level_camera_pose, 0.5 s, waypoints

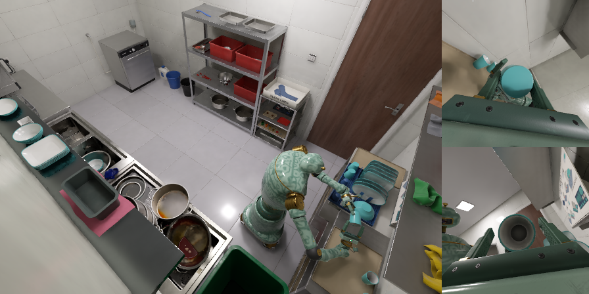R 932 1464 539, 34 -72 61, 94 19 -30, 94. L 951 1458 606, -1 -8 -100, -65 -76 6, 61. Base. Camera 2499, 1 76 65, 100 -1 0
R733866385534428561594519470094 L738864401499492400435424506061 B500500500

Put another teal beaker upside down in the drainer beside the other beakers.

R733870371560436549580539454097 L742865415503510401433426491051
